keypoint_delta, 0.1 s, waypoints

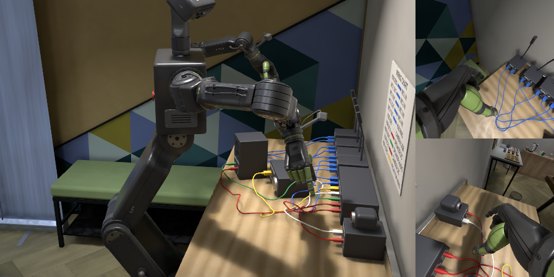R 313 634 1306, 40 91 -8, -25 2 -97, 58, tips 15 -3 124, 15 96 125, 7 44 74, -10 40 66, -22 39 60. L 282 501 2033, 31 84 -45, -55 -23 -80, 59, tips 15 3 124, 15 -97 125, 6 -44 74, -10 -40 66, -22 -39 60. Base. Camera 794, 0 35 94, 100 0 0

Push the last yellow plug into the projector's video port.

R451480401497501494499499502t500500500i500500500m500500500r500500499l501500500 L500500500503501504498499497t500499500i501500500m500500500r500499499l501500499 B500500500
